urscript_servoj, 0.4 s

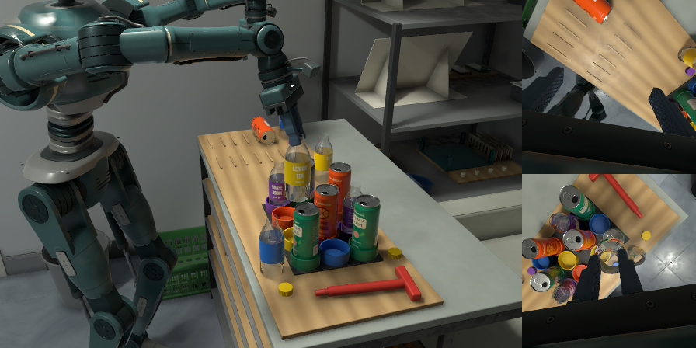R joints 107 18 -108 66 -85 72 -130, 636 -113 331, 34 -2 -94, -4 -100 0, 23. L joints 105 86 -90 111 -84 104 -94, 359 429 334, -1 0 -100, 87 -50 -1, 110. Torso joints 466. Base. Camera 888 -1073 763, -29 84 -46, 95 32 -2
servoj([1.8735, 0.3140, -1.8919, 1.1535, -1.4831, 1.2584, -2.2712]) # right
rq_move(202) # right
servoj([1.8293, 1.5044, -1.5726, 1.9382, -1.4575, 1.8086, -1.6478]) # left
rq_move(0) # left
set_torso([0.466])
set_base([0.000, 0.000, 0.0000])

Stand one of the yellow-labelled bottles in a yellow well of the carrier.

servoj([1.8358, 0.2169, -1.8856, 1.1698, -1.5114, 1.2252, -2.2179]) # right
rq_move(208) # right
servoj([1.8298, 1.5051, -1.5723, 1.9394, -1.4571, 1.8086, -1.6472]) # left
set_base([0.000, 0.000, 0.0004])
